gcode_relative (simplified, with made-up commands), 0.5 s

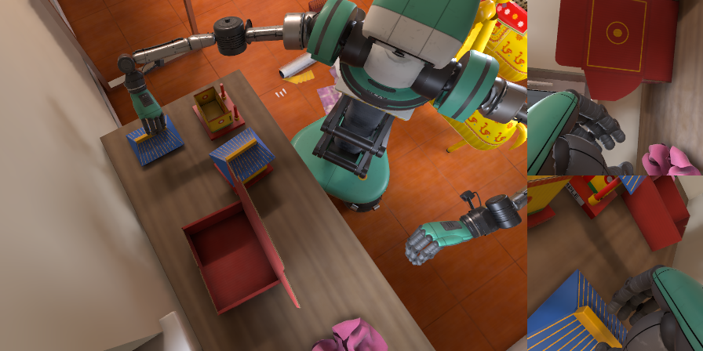R 505 -629 96, 23 -10 -97, 37 93 -1, 33, tips 15 23 124, 21 71 125, 4 71 125, -13 72 122, -28 74 109. L 549 274 238, 71 1 -71, -25 94 -24, 21, tips 15 -29 124, 21 -65 126, 4 -65 125, -13 -65 122, -28 -67 109. Base. Camera 832 -30 1135, -30 -16 -94, -47 88 0

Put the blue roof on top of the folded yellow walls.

T1 G91 G1 X1.3 Y2.8 Z-22.0 A-0.3 B-0.3 C0.0 S23.9
T1 M100 (thumb) -0.1 4.2 0.5
T1 M100 (index) 0.0 -5.8 0.0
T1 M100 (middle) 0.0 -5.6 0.2
T1 M100 (ring) 0.0 -6.5 0.0
T1 M100 (little) -0.2 -6.7 0.0
T2 G91 G1 X0.0 Y0.0 Z0.0 A0.0 B0.0 C0.0 S20.7
